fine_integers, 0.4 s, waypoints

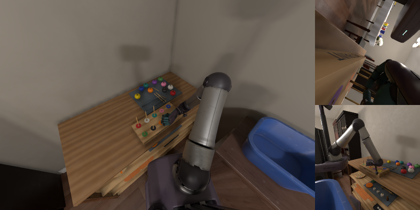R 427 61 86, 30 90 -31, -95 30 -4, 0, tips 18 37 107, 19 55 108, 7 44 67, -10 41 59, -21 40 54. Base. Head -8 50. Camera 18 142 759, 63 -9 -77, -14 -99 0
42719,6146,8634,-11869,15746,8157,0,1779,3683,10674,1876,5529,10773,675,4405,6669,-959,4106,5919,-2131,4043,5407,0,0,0,-1420,8765

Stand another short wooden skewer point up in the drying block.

42708,6159,8680,-11866,15743,8162,718,1777,3120,10621,1789,6301,10716,576,4372,7346,-957,4104,6353,-2152,4037,5703,-7,5,1,-1419,8763
